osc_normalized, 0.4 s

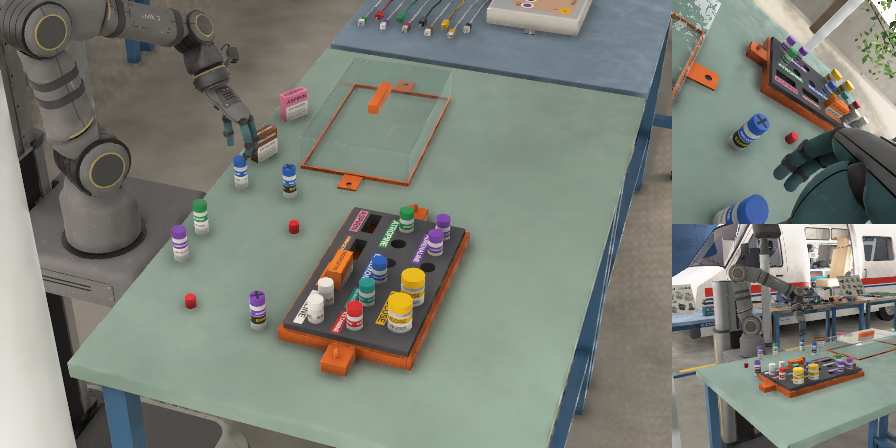R 248 177 84, 0 0 -100, 87 -50 0, 42, tips 13 12 105, 18 66 105, 3 66 105. Camera 1003 -1361 1120, -29 77 -58, 94 34 -1

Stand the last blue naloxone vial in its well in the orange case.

[0.001, 0.004, -0.090, 0.000, 0.000, 0.000, 0.26, 0.000, 0.045, 0.000, -0.004, -0.029, 0.000, -0.003, -0.032, 0.000]
